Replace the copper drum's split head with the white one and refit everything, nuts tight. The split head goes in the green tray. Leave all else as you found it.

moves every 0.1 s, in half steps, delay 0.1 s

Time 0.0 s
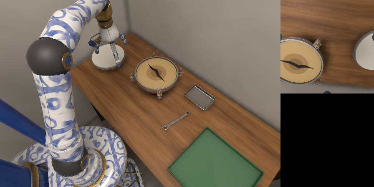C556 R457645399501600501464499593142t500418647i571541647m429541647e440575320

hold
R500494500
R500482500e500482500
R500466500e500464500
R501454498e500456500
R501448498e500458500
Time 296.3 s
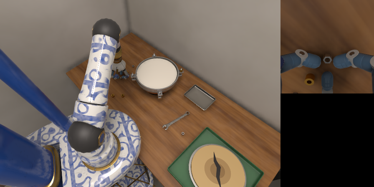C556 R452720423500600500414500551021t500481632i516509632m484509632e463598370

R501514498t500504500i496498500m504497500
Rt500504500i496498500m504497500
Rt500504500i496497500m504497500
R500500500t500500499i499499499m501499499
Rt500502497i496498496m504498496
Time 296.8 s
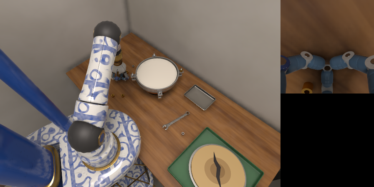C556 R452723423500600500414500551010t500487633i511507633m489506633e463600372

Rt500504496i494496494m507496494
hold
R500500500i494497496m506497496
hold
hold
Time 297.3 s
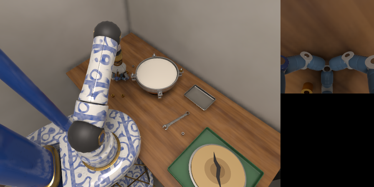C556 R452724423500600500414500551008t500488631i511506631m489506632e463600372

hold
R502470501500498500500
R506436501500496500500
R515414498500494500500
R525404496500492500500
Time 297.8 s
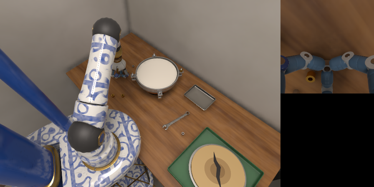C556 R454712423500600500413500549008t500488631i510506631m489506632e465592367

R540404496500492500500
R552408494500492500500
R565418492497492501500
R575426491497492501500
R583436489499492502500
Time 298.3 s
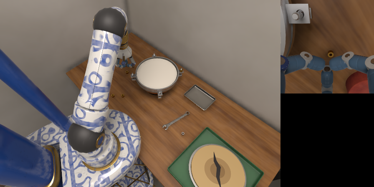C556 R469688421500600500409500542008t500488631i510506631m489506632e473579355

R586444488500494500500
R593452488498494499500
R596458487498492499500
R599464487500492500500
R600470485500492500500
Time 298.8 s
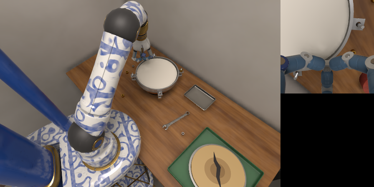C556 R491676417500600500407500536008t500488631i510506631m489506632e481576348

R601478486500494500500
R603482487500494500500
R604488485500492500500
R604492485501492498500
R606498486501494498500i495497497
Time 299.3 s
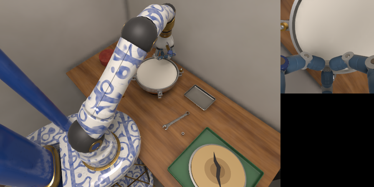C556 R519671413499600500404500529008t500488631i510506631m489506632e493580343

R601508486500494500500
R590526486500494500500
R570544488501494498500
R539552493
R513550498
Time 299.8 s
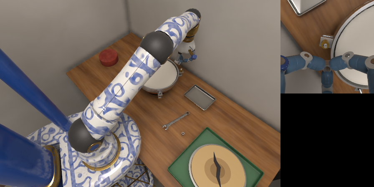C556 R543679410499600500403499524008t500488631i511506631m489506632e505593343

R500532500
hold
hold
hold
hold
hold
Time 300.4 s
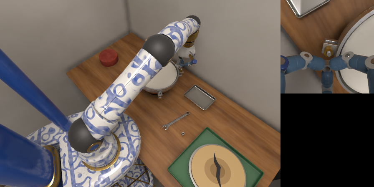C556 R543683410500600500403500524008t500488631i511506631m489506632e505595344

R500498500
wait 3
R498510499
R497522498
R496526500
R496524500
R498520499
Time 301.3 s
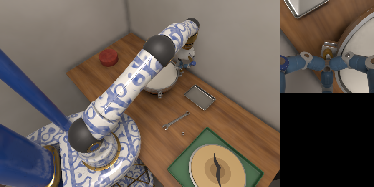C556 R543687410500600500403500524008t500488631i511506631m489506632e506596344

R498516499
R500510500
hold
hold
R500500500498548499500
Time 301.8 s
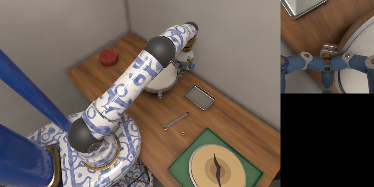C556 R542691410500600500403500524008t500488631i511506631m489506632e506597345

R500500500498598499500
R500500500500616500500m506495496
R500500500499616502500
R498500499497614501500
R498500499498614499500
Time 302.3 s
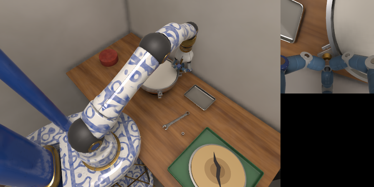C556 R543690410500600500450500587008t500488631i511506631m490506632e502596348

R498500499498614499500
R498502499497616501500
R497502501497614501500
R497502501498616499500
R497502501498614499500e474500520
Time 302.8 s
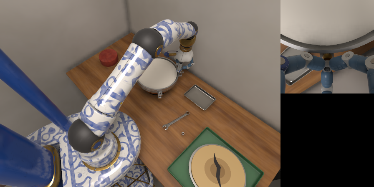C556 R543690410500600499555501583008t500488631i511506631m489506632e497595353

R497502501500614500500
R497502501498614499500
R497502501498614499500
R497502501498614499500
R496504500498614499500
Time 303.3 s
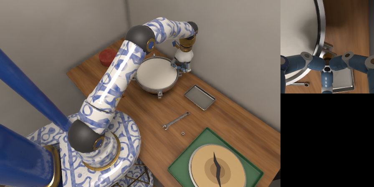C556 R543690410500600500597500477008t500488631i511506631m489506632e490596358

R496504500498614499500
R496504500498614499500
R497504501498614499500
R496504500498610499500t500502499i495497498m504497497
R496504500498586499500t500501500i498499499m501499499
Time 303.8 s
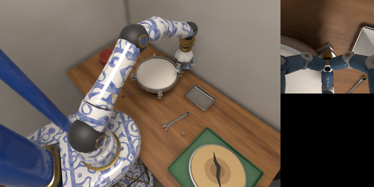C556 R543690410500600500525500403008t500488631i511506631m490506631e485598362

R497504501498558499500t500499500i500501500m499500500
R497504501500526500500t500499500i501501500m498501500
R497504501499506502500t500498500i501501500m498501500
Rt500497500i501501500m498501500
R498502499500500500500m498501500
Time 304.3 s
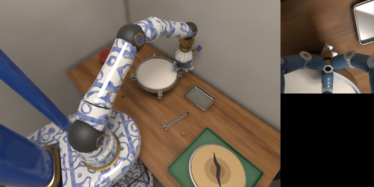C556 R543691410500600500488500401012t500486631i514507632m488507631e484599363

R498500499i501501499
Ri500501499
R500500500500492500500
R500498500500450500500
R500498500502406501500
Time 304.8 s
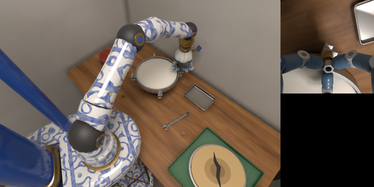C556 R542691410500600500490500400016t500484631i515508631m487508632e484599363

R500498500502388501500
R503498499502382501500
R500498500502382501500
R500498500502384501500i499499500m499500500
R501498498502384501500i500500501
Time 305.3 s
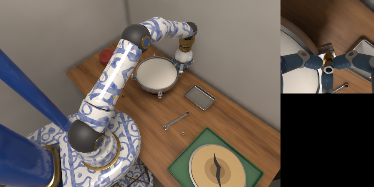C556 R542691410500600500586500449016t500484631i515509631m487508632e490596358

R503496499502382501500t500499501m499501501
R502496501502382501500e515496486
R500498500502384501500
R500500500502382501500
R501498498502382501500m499500500
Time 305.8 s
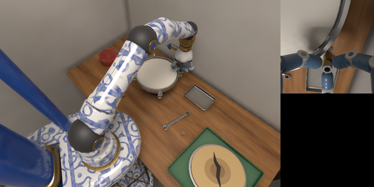C556 R542690410500600500583500555018t500483632i515509632m486509632e495595354

R501498498502382501500
R500498500502384501500
R500500500502384501500
R501498498502382501500
R501498498500384500500
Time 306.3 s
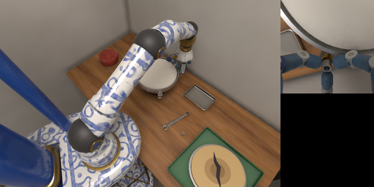C556 R542690410500600500485500599018t500483632i515509632m485509632e501595349

R500498500501384498500
R500498500503382499500
R501498498502382501500
R501498498502382501500
R500500500502386501500t500503500i498499500m502499500
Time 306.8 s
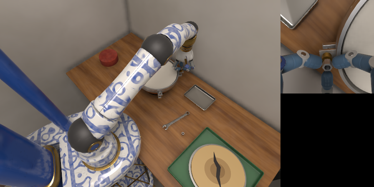C556 R542690410500600500405500530018t500483632i515509632m485509632e506597344

R500498500501400498500t500505500i496498500m504498500
R500498500501422498500
R500500500500456500500t500504500i496497500m504498500
R501500498500486500500t500499500i496497500m501500500
Rt500500499i499499499m502499499
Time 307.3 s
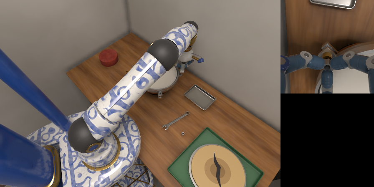C556 R542690410500600500408500461010t500488633i511507633m488507633e509599343

Rt500502498i497498497m504497497
Rt500504498i496498496m506497496
hold
R500500500500526500500m505497497
R500500500499574502500i497498498
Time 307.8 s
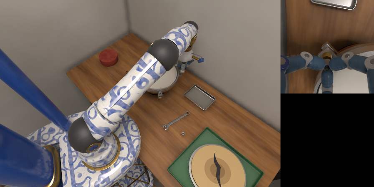C556 R542690410500600500407500463009t500488632i510506632m488507632e508598343

R500500500499608502500
R500500500498616499500t500503498i495497497m505496496
R500500500498616499500t500504497i494497496m506496495
R500502500497616501500
R500502500497616501500t500504498
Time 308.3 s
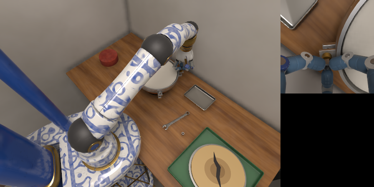C556 R542690410500600500427500568008t500488631i510506632m489506632e503596347

R499502502498618499500i494496496
R500502500498616499500m506496496
R500502500499616502500
R500502500499616502500
R500502500498618499500
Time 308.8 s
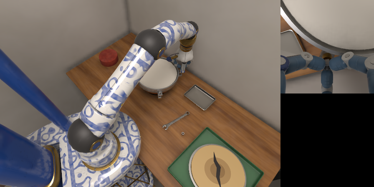C556 R542690410499600500530500595008t500488632i510506632m489506632e498595351

R498502499498616499500
R498502499497618501500
R498502499497618501500
R498504499498616499500
R498504499498616499500
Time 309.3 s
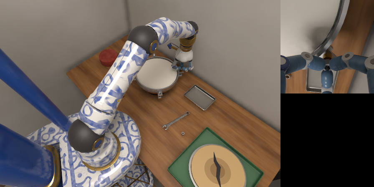C556 R543690410500600500597500525008t500488632i510506632m489506632e494595355

R498504499497618501500
R497504498497618501500
R497504498498618499500
R497504498498618499500e473510521
R497504498497616501500
